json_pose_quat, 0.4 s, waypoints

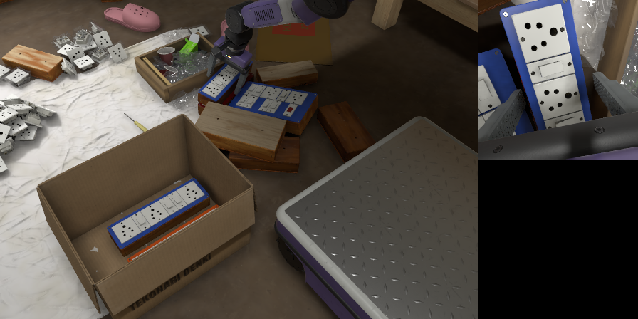R 894 16 82, 24 9 -97, 90 36 25, 95. Camera -4 648 1006, 51 -39 -77, -60 -80 1
{"arm": {"position": [0.894, 0.016, 0.082], "rotation": [0.072, 0.555, 0.822, 0.105], "gripper": 0.095}}

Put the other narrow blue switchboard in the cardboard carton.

{"arm": {"gripper": 0.031}}
